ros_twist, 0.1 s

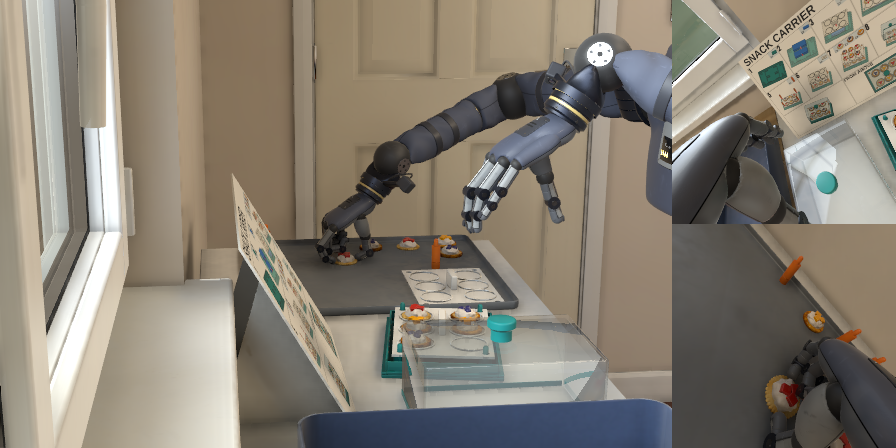R 587 -396 780, 1 0 -100, 98 17 1, 25, tips 16 19 106, 16 73 108, 6 43 73, -10 40 66, -21 39 59. L 534 320 1052, 0 0 -100, -100 0 0, 96, tips 15 12 123, 21 -106 124, 4 -106 125, -13 -107 122, -28 -104 102. Base. Camera 1061 1617 1411, -21 -94 -26, -98 22 0

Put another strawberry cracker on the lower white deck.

right_twist: {linear: {x: -0.001, y: -0.001, z: 0.069}, angular: {x: 0.00, y: 0.00, z: 0.00}}
right_gripper: {position: 0.009}
right_thumb: {thumb_x: 0.000, thumb_y: 0.000, thumb_z: 0.000}
right_index: {index_x: 0.000, index_y: 0.000, index_z: 0.000}
right_middle: {middle_x: 0.000, middle_y: 0.000, middle_z: 0.000}
right_ring: {ring_x: 0.000, ring_y: 0.000, ring_z: 0.000}
right_little: {little_x: 0.000, little_y: 0.000, little_z: 0.000}
left_twist: {linear: {x: 0.000, y: 0.000, z: 0.000}, angular: {x: 0.00, y: 0.00, z: 0.00}}
left_gripper: {position: 0.096}
left_thumb: {thumb_x: 0.000, thumb_y: 0.000, thumb_z: 0.000}
left_index: {index_x: 0.000, index_y: 0.000, index_z: 0.000}
left_middle: {middle_x: 0.000, middle_y: 0.000, middle_z: 0.000}
left_ring: {ring_x: 0.000, ring_y: 0.000, ring_z: 0.000}
left_little: {little_x: 0.000, little_y: 0.000, little_z: 0.000}
cmd_vel: {linear: {x: 0.000, y: 0.000}, angular: {z: 0.00}}
